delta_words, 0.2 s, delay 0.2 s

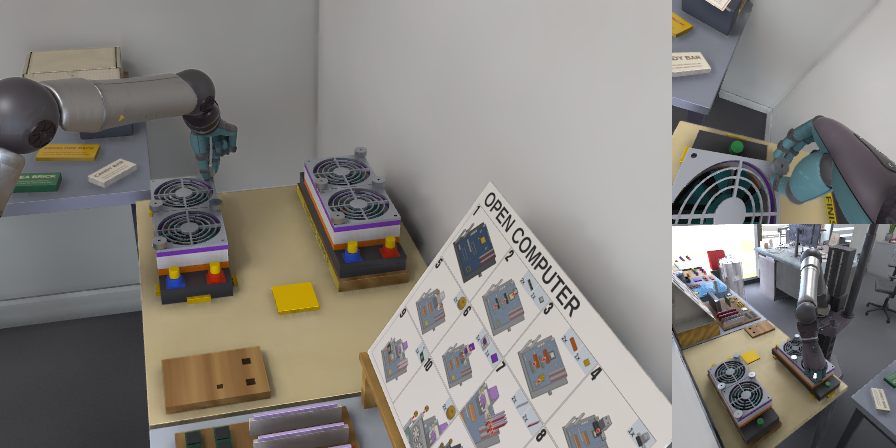R -230 751 1350, -1 100 -1, 13 2 99, 17, tips 14 29 124, 24 61 126, 7 62 126, -10 40 61, -21 40 55. Base. Camera 848, 1 54 84, 100 -2 0

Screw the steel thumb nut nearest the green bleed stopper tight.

R left 1 up 1 away 1 cw 50 tipright 1 close 15t503511497i499494498m500494498r500501496l500500497 B500500500
